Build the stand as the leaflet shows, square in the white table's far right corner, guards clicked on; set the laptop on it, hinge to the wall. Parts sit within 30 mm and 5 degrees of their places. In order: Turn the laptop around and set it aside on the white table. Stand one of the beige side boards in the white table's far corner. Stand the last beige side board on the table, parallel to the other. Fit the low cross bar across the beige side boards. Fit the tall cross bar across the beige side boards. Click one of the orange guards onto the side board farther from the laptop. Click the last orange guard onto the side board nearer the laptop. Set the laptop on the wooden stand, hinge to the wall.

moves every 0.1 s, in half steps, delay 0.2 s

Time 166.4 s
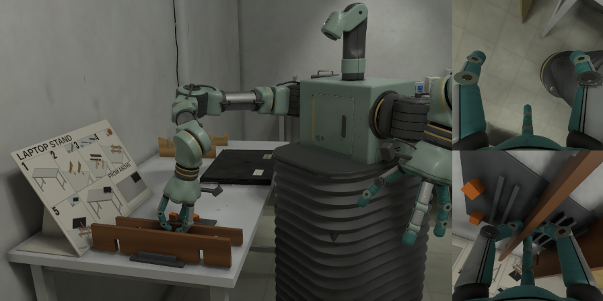C515 R464613479474596509469501405017t500482647i513508646m486508647e474541543 L578581408466594498438480576142t500582647i570459647m429459646e664547402

Rm505497500
Rm506496499
Rt500507497i493496497m509493494
Rt500522489i476486483m526483479
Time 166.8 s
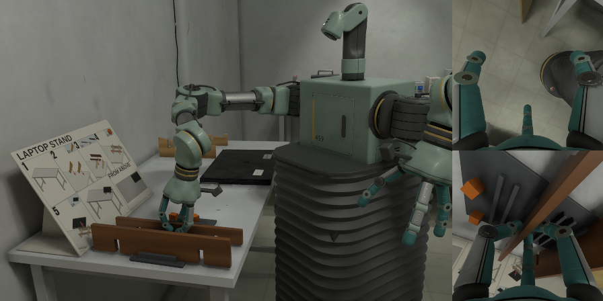C515 R464614479474596509469501405014t500481646i513508646m490507648e474541543 L578581408466594498439480576142t500582647i570459647m429459646e664547402

Rt500533477i464478465m536477460
Rt500536473i466478463m535475458
Ri466478462m536475455
hold
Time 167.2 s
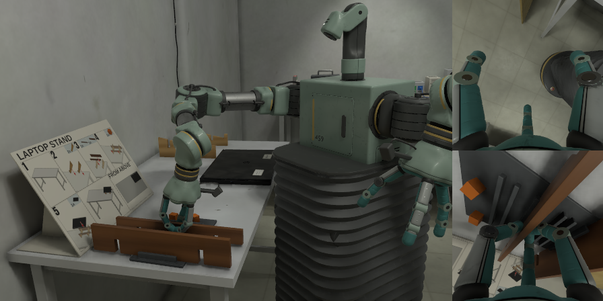C515 R464614479474596509469501405005t500484646i507506643m496506645e474541543 L578581408466594498439480576142t500582647i570459647m429459646e664547402

Rt500534475
hold
hold
R502472504
R501448506498498501500
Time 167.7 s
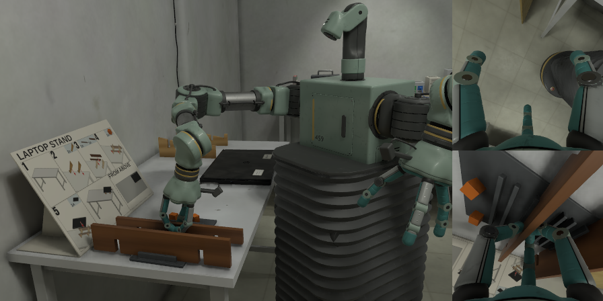C515 R464614479474596509469501405004t500485645i506507643m497506645e474541543 L578581408466594498439480576142t500582647i570459647m429459646e665547402

R499420527493496503500
R498406554486494504500
R496406588481492507500
R495414613475492507500
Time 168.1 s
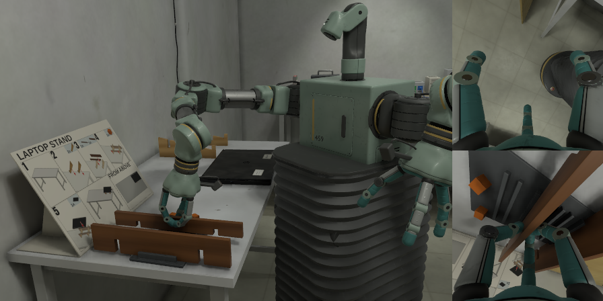C515 R464608480474596508470500405004t500485645i506507643m497506645e474537545 L578581408466594498439480576142t500582647i570459647m429459646e665547402

R495422628471490509500
R494426635467490511500
R495428637468490512500
R495430637470490512500
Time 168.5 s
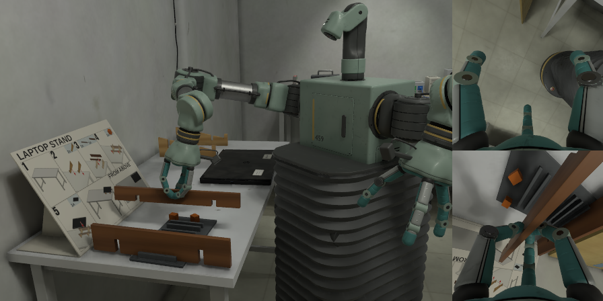C515 R462594495470595495474487404004t500485645i506507643m497506645e471529568 L578581408466594498439480576142t500582647i570459647m429459646e665547402

R496432639472492511500
R496434639474496510500
R496438640476500509500
R499442641477504508500
